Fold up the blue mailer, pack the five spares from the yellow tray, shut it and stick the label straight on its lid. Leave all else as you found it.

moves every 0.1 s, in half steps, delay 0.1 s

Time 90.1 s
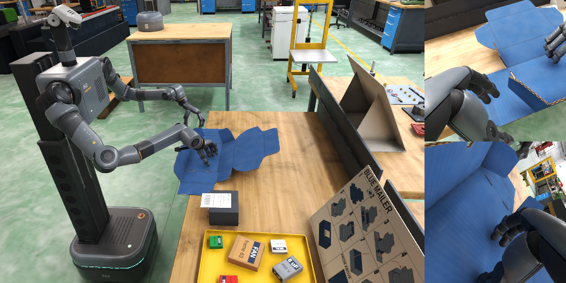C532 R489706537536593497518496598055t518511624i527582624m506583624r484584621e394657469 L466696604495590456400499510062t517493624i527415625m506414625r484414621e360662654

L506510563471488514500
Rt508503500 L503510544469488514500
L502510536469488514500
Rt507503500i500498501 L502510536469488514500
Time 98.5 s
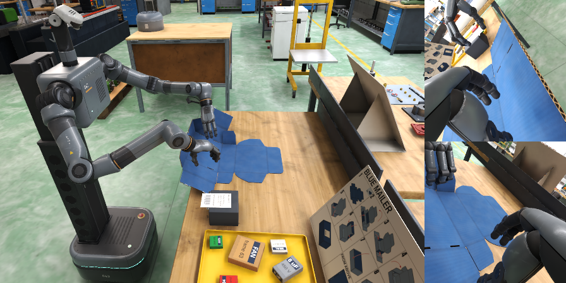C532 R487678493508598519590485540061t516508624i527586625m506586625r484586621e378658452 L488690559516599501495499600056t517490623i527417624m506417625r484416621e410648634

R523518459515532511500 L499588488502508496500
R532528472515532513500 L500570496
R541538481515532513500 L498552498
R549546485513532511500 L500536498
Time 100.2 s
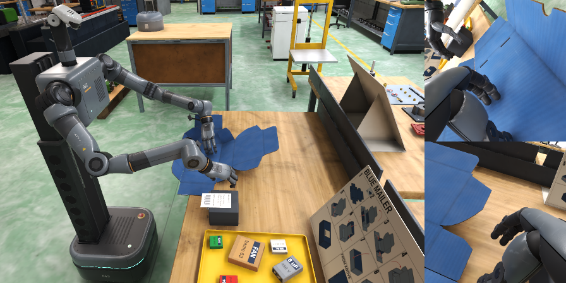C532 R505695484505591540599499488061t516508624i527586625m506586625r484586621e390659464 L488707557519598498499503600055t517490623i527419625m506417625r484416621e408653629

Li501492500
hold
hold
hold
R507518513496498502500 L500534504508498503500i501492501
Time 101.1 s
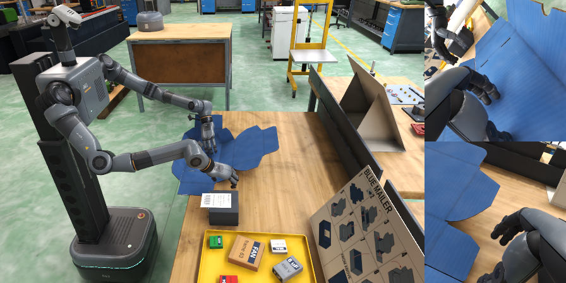C532 R506701490504594533599500489061t516508624i527586625m506586625r484586621e392660469 L488707557518598496499504600055t517489623i527418625m506417625r484416621e408653629

R496526524496500500500 L500534502502500502500t500501501
R485516521500500500500
R475508518504500500500
R475494510512500499500
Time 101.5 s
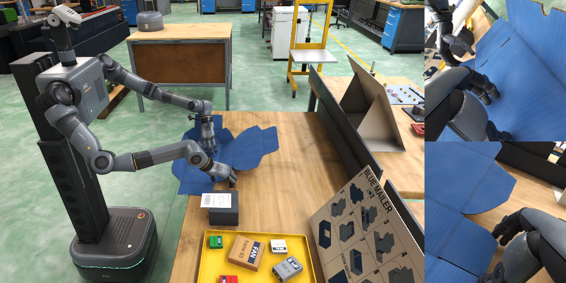C532 R503705496504595531599500490061t516508624i527586625m506586625r484586621e388663470 L488707557519598497499504600056t516489623i527416625m506417625r484416621e408653629

R476482506518500499500
R467470514514500501500i500497500
R460462523i500496500 Li500495499
R465462540i500495500 Lt501501500
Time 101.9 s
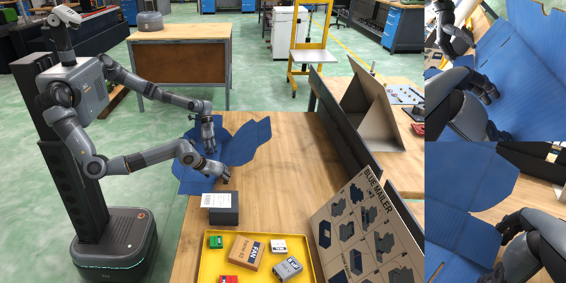C532 R496699498505592540599499489063t516508624i527588625m506586625r484586621e380667468 L488707557518598497499503600056t516489624i527416625m506417625r484416621e408653629

R474470554
R493482568i500497500 Li500496500
R513494573
R534510568 Lt501501501i500497501
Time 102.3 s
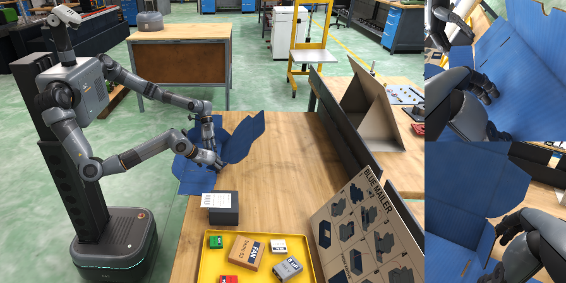C532 R491692510505591540599499489061t516507624i527585625m506586625r484586621e380669472 L488707557519598497499503600057t516490623i527415624m506417625r484416621e408653629

R542524561 Li500498501
R541532547
R534532534i500501500 Lt502501501i500498500
R523522518 Lt501500500i500499500
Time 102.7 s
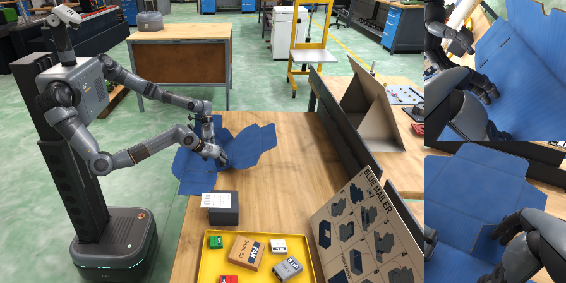C532 R497696522504592540599500489061t516507624i527584625m506586625r484586621e387667479 L488707557519598497499503600057t516490624i527415625m506417625r484416621e408653629

Ri500502500 Lt501493500i500504500m500502500
Lt501486499i499508500m500504500
Lt501482498i499510499m500505499
Ri500502501 Lt501486499i499508500m500502500
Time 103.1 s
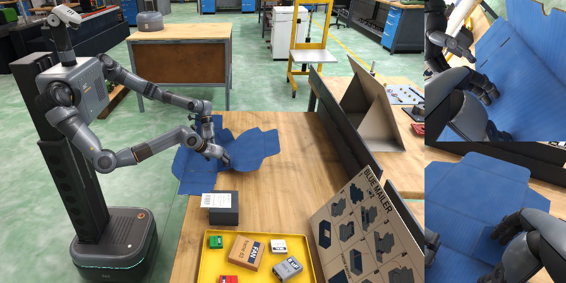C532 R499697523505591540599500489061t516507624i527584625m506586625r484586621e387667480 L488707557519598497498503600055t516489624i527415625m506419625r484416621e408653629

Lt502491500i499507500
R502504498i500502500 Lt502497500i500506500m500498500
R485498489 Lt502500500i500505500m500498500
R465490480 Lt502502500i500504500
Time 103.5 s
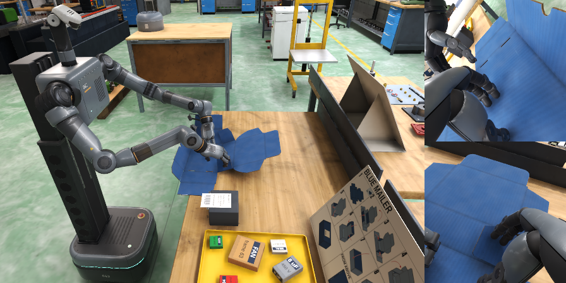C532 R498697523505591540599500489062t516507624i527586625m506586625r484586621e386667479 L488707557519598497499504600048t515483623i527416624m506420624r484416621e408653629

R448484470 Lt502503500i500503500
R438484462 Lt502503501i500502500m500499500
R438490442i500499500 Lt502503501
R441498426 Lm500499500
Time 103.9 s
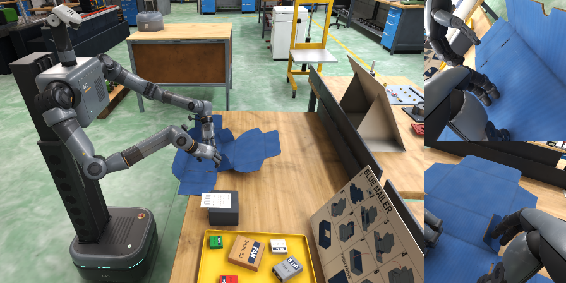C532 R485693515505591540599499489062t516507624i527587625m506586625r484586621e373671471 L488707556519598496499504600050t515484623i527417624m506418624r484416621e408653629

R443506416 Lt502504501
R443512416
R435516425 Li500501501
R426520437
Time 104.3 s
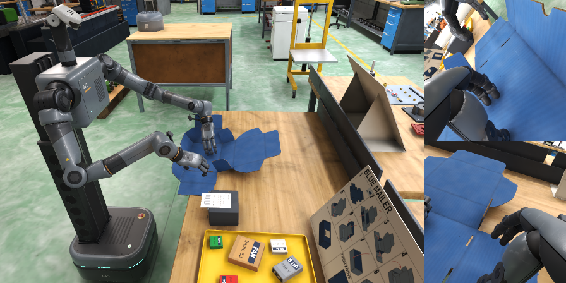C532 R472694498505591540599499489062t516507624i527586625m506586625r484586621e357672462 L488707556519598497499504600050t515484623i527417624m506418624r484416621e408653629

R415526458
R409532482
R406536502
R407536516 Lt502504501
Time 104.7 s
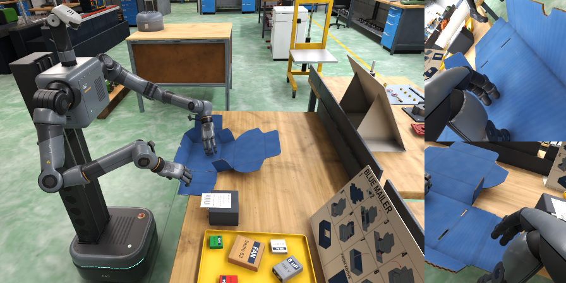C532 R452699490505591540599499489062t516507624i527586625m506586625r484586621e335671460 L488707556519598496499504600050t515484623i527417625m506418624r484416621e408653629

R412534526
R425530535
R468514554500498502500
R514494565
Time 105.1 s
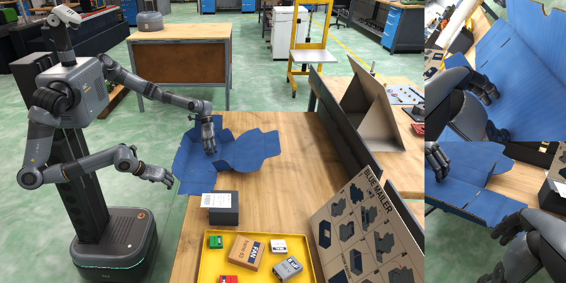C532 R434705496505592540599499489062t516507624i527586625m506586625r484586621e320670466 L488707556519598496499504600050t515484623i527417625m506418624r484416621e408653629

R549478543
R565470514
R570468507
R569468517
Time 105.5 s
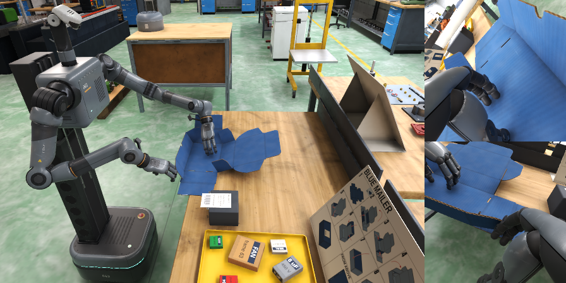C532 R443699503504592540599500490061t516507624i527585625m506586625r484586621e333674467 L488707556519598496499504600050t515484623i527417625m506418624r484416621e408653629

R562474536
R553480554
R534488566
R517498571
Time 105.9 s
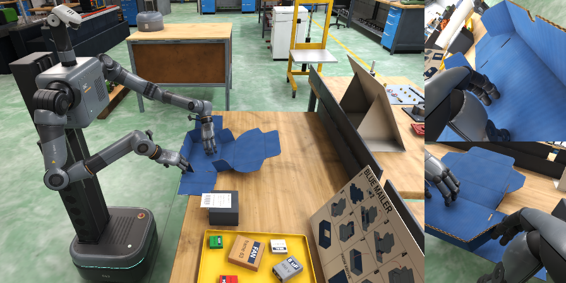C532 R454694512504591540599500490061t516507624i527585625m506586625r484586621e346677471 L488707556519598496499504600050t515484623i527417625m506418624r484416621e408653629

R502504566
R494508554
R498508532i500501500
R503508512
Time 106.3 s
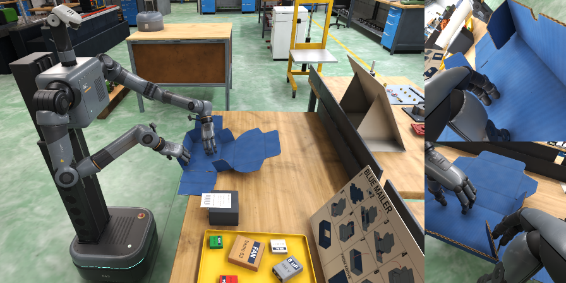C532 R453694524504591540599500490062t516507624i527586625m506586625r484586621e347678476 L488707556519598496499504600050t515484623i527417625m506418624r484416621e408653629

hold
hold
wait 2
Ri500499500
R506504502
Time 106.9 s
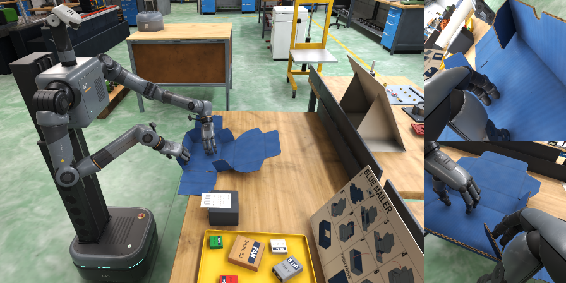C532 R453694525505591540599500490062t516507624i527587625m506586625r484586621e347678476 L488707556519598496499504600050t515484623i527417625m506418624r484416621e408653629

hold
hold
hold
R515502483
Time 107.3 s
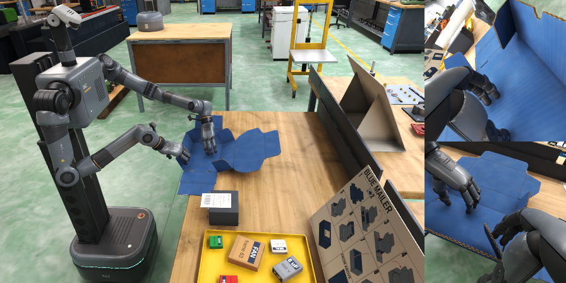C532 R453694525505591540599500490062t516507624i527586625m506586625r484586621e347678476 L488707556519598496499504600050t515484623i527417625m506418624r484416621e408653629

R523500461
R518502439
R507506422
R502510408
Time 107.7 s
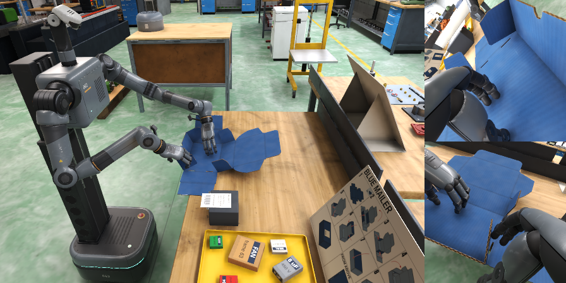C532 R455694513504591540599500490062t516507624i527586625m506586625r484586621e346677471 L488707556519598496499504600050t515484623i527417625m506418624r484416621e408653629

R501512402502502502500
R498514404510504503500
R500514412520508503500
R499512432528510506500
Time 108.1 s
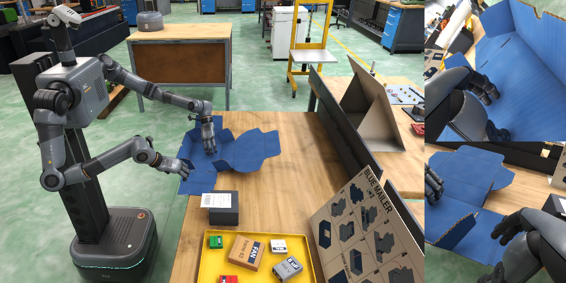C532 R454696493505588547599502487062t516507624i527586625m506586625r484586621e341673463 L488707556519598496499504600050t515484623i527417625m506418624r484416621e408653629

R497510452532512508500
R497510462534514508500
R496512466534514508500
R496512466534512508500
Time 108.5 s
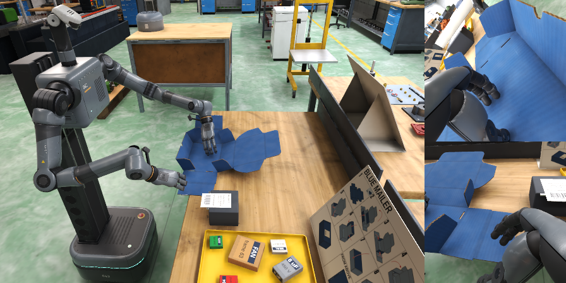C532 R452697484505574567597511480062t516507624i527586625m506586625r484586621e337673463 L488707556519598496499504600050t515484623i527417625m506418624r484416621e408653629

R496510464534512508500
R496510464536512508500
R496510464536514506500
R496512466534514506500
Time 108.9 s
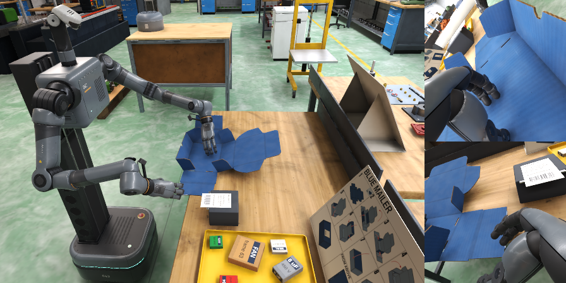C532 R450698477509555583594522475062t516507624i527586625m506586625r484586621e335673463 L488707556519598496499504600050t515484623i527417625m506418624r484416621e408653629

R496516466534512508500
R498528470532512508500
R497546478528510506500
R500568494518506505500
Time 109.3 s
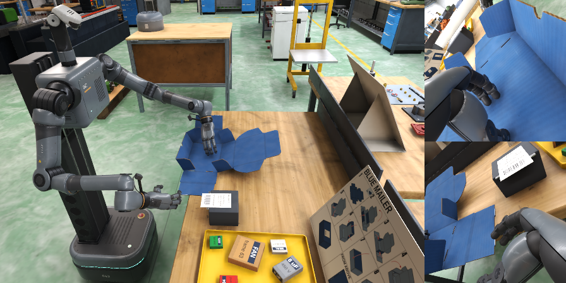C532 R449703471514535593591532474062t516507624i527586625m506586625r484586621e336674465 L488707556519598496499504600050t515484623i527417625m506418624r484416621e408653629

R505578512
R510556535
R511524547
R509496547
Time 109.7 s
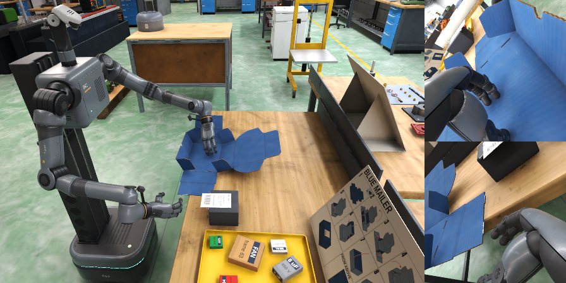C532 R449713477515532594590534474062t516507624i527586625m506586625r484586621e337676469 L488707556519598496499504600050t515484623i527417625m506418624r484416621e408653629

R509474539498500500500
R510448527492498497500
R513426517486494495500
R517416521476490492500
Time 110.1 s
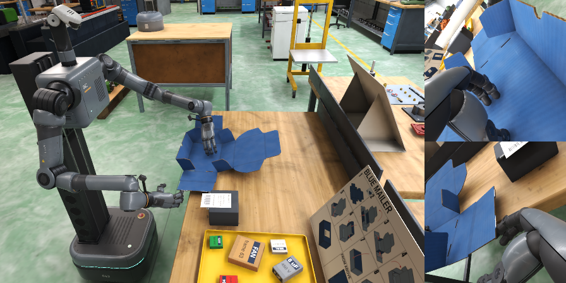C532 R450703483514537592592531474062t516507624i527586625m506586625r484586621e335675470 L488707556519598496499504600050t515484623i527417625m506418624r484416621e408653629

R520416531470486492500
R521422542469486490500
R523432550469486490500
R524442558467484488500i500501500
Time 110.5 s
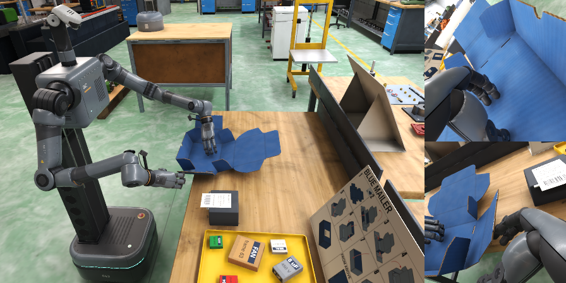C532 R453686490509556582596518477061t516507624i527585625m506586625r484586621e337674465 L488707556519598496499504600050t515484623i527417625m506418624r484416621e408653629

R524448566467484488500
R523458580469486490500
R522468590471486490500
R519480600474488492500e547510519
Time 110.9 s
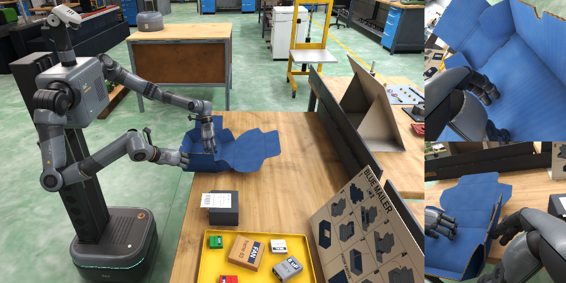C532 R456677506507573568599505485062t516507624i527586625m506586625r484586621e346674464 L488707556519598496499504600050t515484623i527417625m506418624r484416621e408653629

R519494602480492493500i500501500
R518510597488494495500
R516522589494496498500
R513524571498498500500
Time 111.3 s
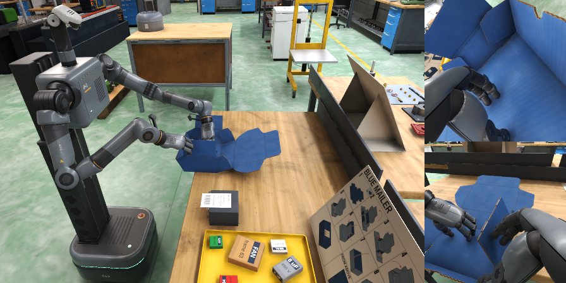C532 R459677526507580560599500489062t516507624i527586625m506586625r484586621e354676471 L488707556519598496499504600050t515484623i527417625m506418624r484416621e408653629

R513520551
R510514527
hold
R506506502
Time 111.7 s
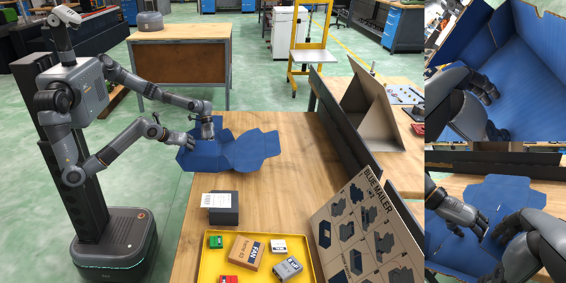C532 R460679532507580560599499489062t516507624i527586625m506586624r484586621e355677474 L488707556519598496499504600050t515484623i527417625m506418624r484416621e408653629

Ri500499500
R506504498t500502500i500497500m500497500r500497500
R505500480t500504500i500495500m500495500r500495500
R505492458 L499536508
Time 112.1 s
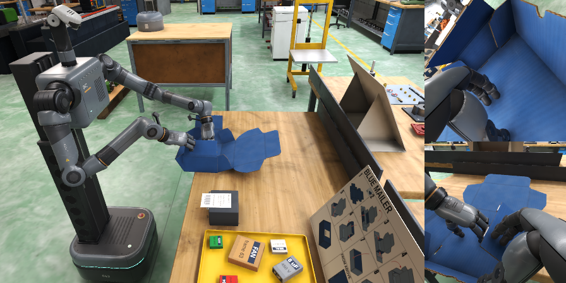C532 R459679531507580560599499489058t517509624i527585625m506583624r484583621e355677473 L488707556519598496499504600050t515484623i527417625m506418624r484416621e408653629

R504486434t500504500i500495500m500495500r500495500
R504484416t500504500i500495500
R502490406
R498502404i500498500
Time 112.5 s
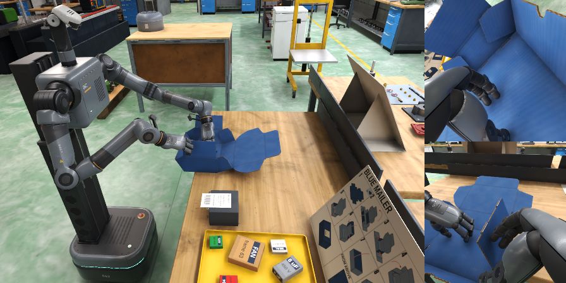C532 R459676514507580560599500489048t517514624i526579625m506579624r485579621e352674465 L488707556519598496499504600050t515484623i527417625m506418624r484416621e408653629

R497514402t501514498i499492499m500495499
R496522404500498502500t502525495i499486498m500492499
R502520410498494500500t500499500i500501500m500501500
R511510423494490496500m500504501
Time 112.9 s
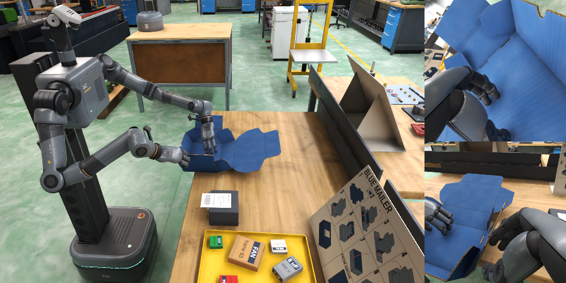C532 R457678494506580560600499491025t518530621i526569624m506573624r485579621e346670457 L488707556519598496499504600050t515484623i527417625m506418624r484416621e408653629

R523492449489482489500
R536476476485474485500
R541468487485470485500
R541468491485470485500t500499500
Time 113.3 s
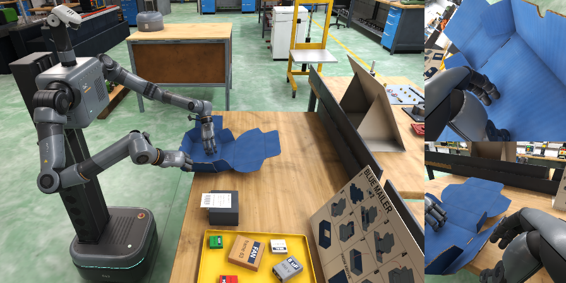C532 R462674486504585553599489509045t517516624i526577625m506578625r485579621e352666450 L488707556519598496499504600050t515484623i527417625m506418624r484416621e408653629

R541468491483470483500
R541468491483470483500
R541470493485470485500
R540476499485470485500
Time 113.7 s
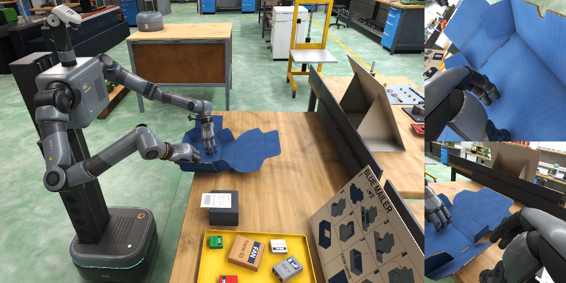C532 R469667483505590543592479533045t517516624i526577625m506578625r485579621e362660446 L488707556519598496499504600050t515484623i527417625m506418624r484416621e408653629

R538486509485470485500
R537496517485470483500
R534504524485470483500
R534510532485470485500
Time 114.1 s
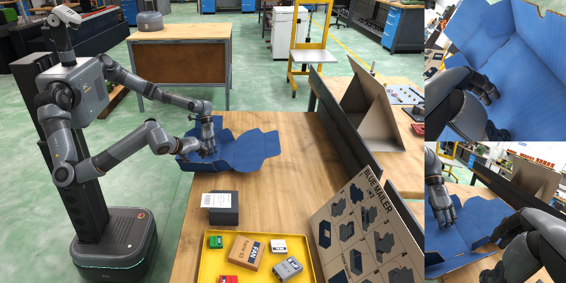C532 R476665486508594534579473555045t517516624i526577625m506578625r485579621e372656446 L488707556519598496499504600050t515484623i527418625m506418624r484416621e408653629

R534512534483470485500
R534512532485470483500
R534512532485470483500
R534514534485470483500
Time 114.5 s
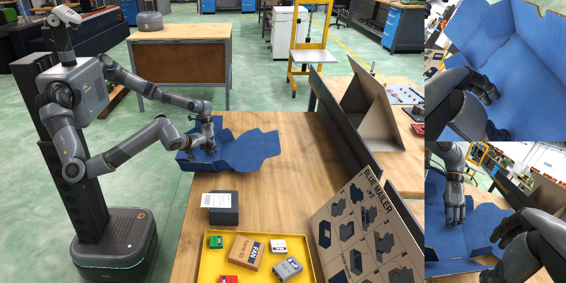C532 R482666493513596525561472574045t517516624i526577625m506578625r485579621e380654449 L488707556519598496499504600050t515484623i527417625m506418624r484416621e408653629

R534514534485470485500
R534512532485470485500
R534512532483470483500
R532514532483470483500
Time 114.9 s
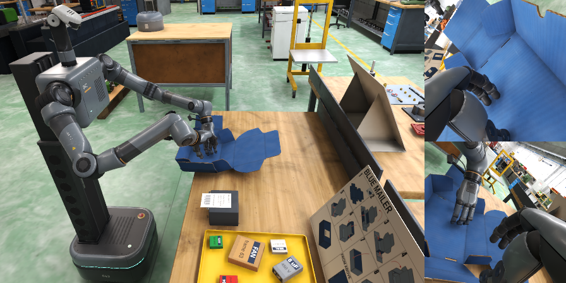C532 R488668500521596518539475589045t517516624i526577625m506578625r485579621e388651452 L488707556519598496499504600050t515484623i527417625m506418624r484416621e408653629

R532516532485470485500
R534522532485472485500
R536540530485472483500
R536556528487472485500
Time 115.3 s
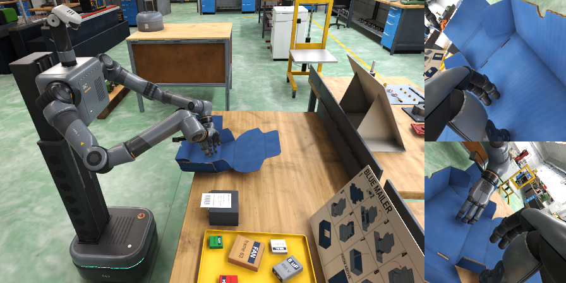C532 R494673506529595512515483597045t517516624i526577625m506578625r485579621e396648458 L488707556519598496499504600050t515484623i527417625m506418624r484416621e408653629

R532556524489478489500
R527546518491484491500
R518528507
R510512503498496498500
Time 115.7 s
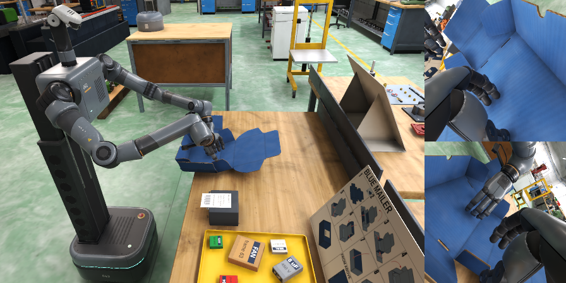C532 R499681510534593510502489599045t517516624i526577625m506578625r485579621e400647463 L488707556519598496499504600050t515484623i527417625m506418624r484416621e408653629

hold
hold
R510520501
R516536501
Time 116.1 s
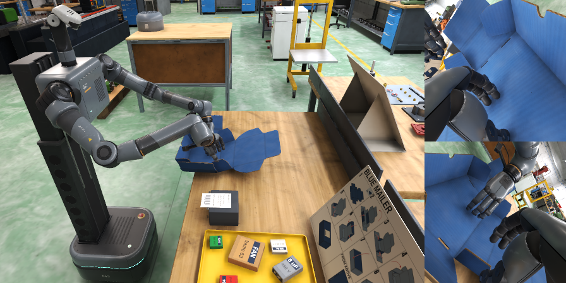C532 R499683510535593510501489599045t517516624i526577625m506578625r485579621e400647463 L488707556519598496499504600050t515484623i527417625m506418624r484416621e408653629

R522546503
R522548503
R520546503
R518538503
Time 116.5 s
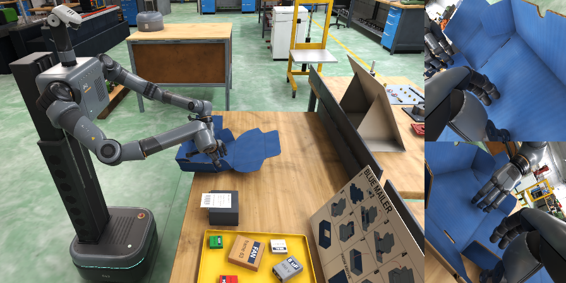C532 R502691510535593510501489599045t517516624i526577625m506578625r485579621e403648467 L488707556519598496499504600050t515484623i527417625m506418624r484416621e408653629

R514524503
hold
hold
hold
Rt500505500i500495500m500495500r500495500
